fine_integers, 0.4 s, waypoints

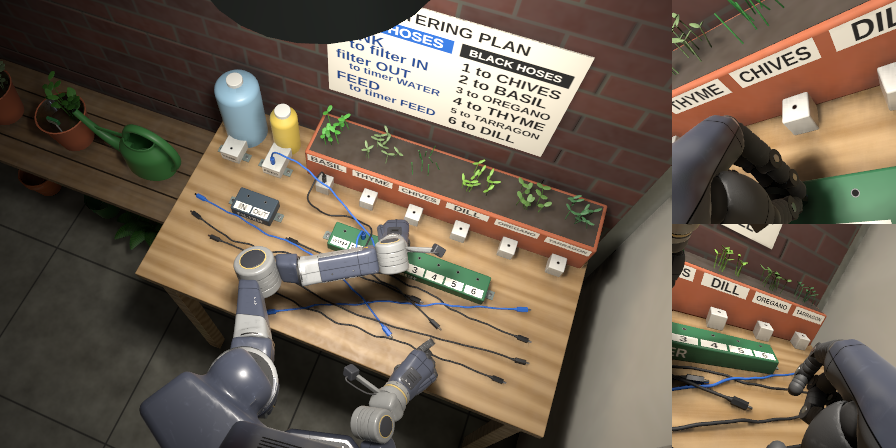R 423 92 962, 41 26 -87, 90 0 43, 26, tips 16 18 106, 16 75 108, 6 43 74, -10 40 66, -22 39 59. L 587 324 927, 7 -9 -99, -64 -76 2, 0, tips 15 -40 124, 24 -48 125, 6 -46 123, -9 -41 61, -21 -40 56. Base. Camera 99 -66 2372, 25 34 -91, 79 -62 -2
42294,9240,96202,20090,21228,7343,2570,1613,1842,10648,1643,7501,10764,643,4323,7399,-999,4007,6584,-2174,3888,5929,58662,32370,92671,28912,-10547,1482,0,1543,-4031,12395,2408,-4826,12491,594,-4574,12258,-949,-4142,6103,-2128,-3962,5577,0,0,0

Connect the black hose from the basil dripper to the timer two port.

42353,9264,96162,20096,21234,7321,2620,1645,1855,10667,1633,7470,10766,644,4324,7410,-1004,4002,6575,-2130,3938,5895,58480,32322,90656,28877,-10500,1360,0,1519,-4351,12273,2352,-4772,12463,645,-4890,12475,-1049,-4142,6103,-2129,-4000,5558,0,5,1
